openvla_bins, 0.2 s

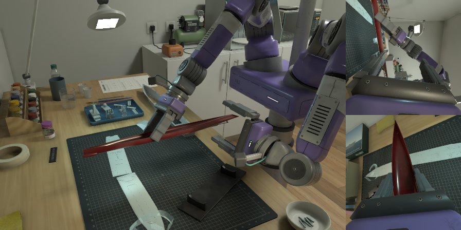R -62 56 851, -54 84 -8, -39 -17 90, 56. L 132 18 746, -61 -43 66, 23 -90 -38, 94. Camera 547, 0 -90 -44

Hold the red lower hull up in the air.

133 111 125 103 129 114 127 123 129 136 137 133 127 255
